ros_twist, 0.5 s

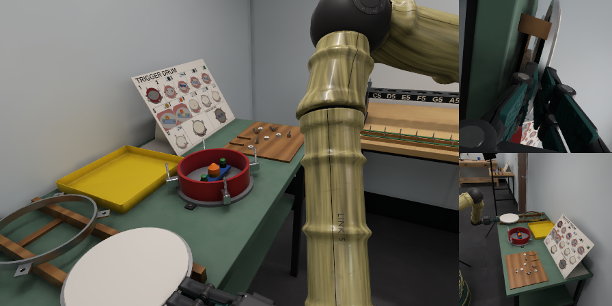R 698 260 26, 100 -5 0, 0 0 100, 8. Base. Camera 491 482 417, 41 -80 -44, -90 -43 -6

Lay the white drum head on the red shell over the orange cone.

twist: {linear: {x: -0.001, y: -0.002, z: 0.053}, angular: {x: 0.00, y: 0.00, z: -0.02}}
gripper: {position: 0.000}
cmd_vel: {linear: {x: 0.000, y: 0.000}, angular: {z: 0.000}}
